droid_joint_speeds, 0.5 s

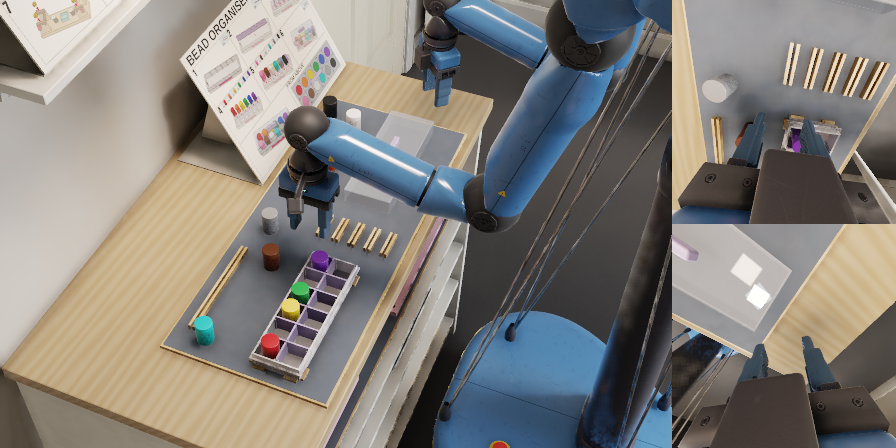R joints 0 -4 112 0 -108 -45, 404 -216 81, 0 0 -100, 70 -71 0, 46. L joints 1 8 97 0 -106 -91, 485 225 82, 0 1 -100, -100 0 0, 46. Torso joints 763. Base. Camera -40 1305 1344, 28 -63 -72, -92 -40 -1

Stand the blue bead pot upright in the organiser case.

[0.00, 0.00, 0.00, 0.00, 0.00, 0.00, 0.51, -0.52, 0.27, -0.37, 0.00, 0.10, 0.52, 0.51, 0.000, 0.000, 0.000, 0.000]
